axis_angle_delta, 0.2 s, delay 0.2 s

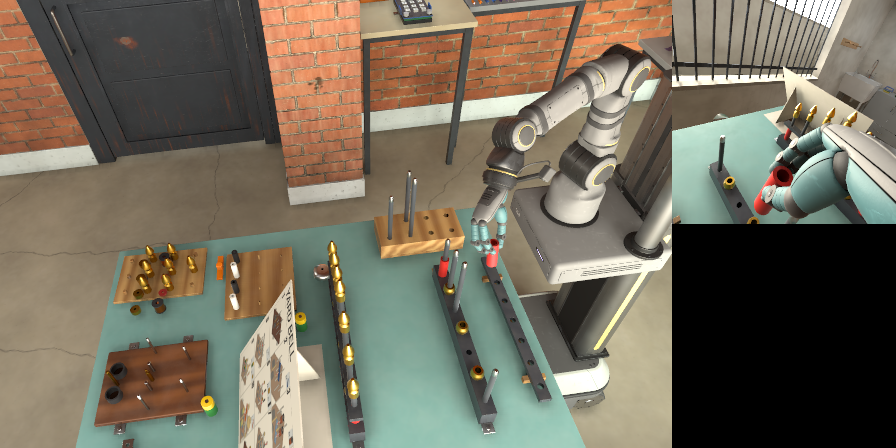R 409 286 303, -19 41 -89, 90 43 1, 13, tips 13 27 104, 20 51 105, 5 54 106. Base. Camera 755 892 1070, -5 -68 -73, -99 12 -5

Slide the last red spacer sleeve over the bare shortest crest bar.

position: 2.3 11.0 -3.9; rotation: -0.03 -0.04 1.00 8.2; gripper: 0.0; thumb: -0.1 1.0 -0.3; index: 0.0 -0.4 -0.1; middle: 0.0 -0.7 -0.3
base: 0.0 0.0 0.0
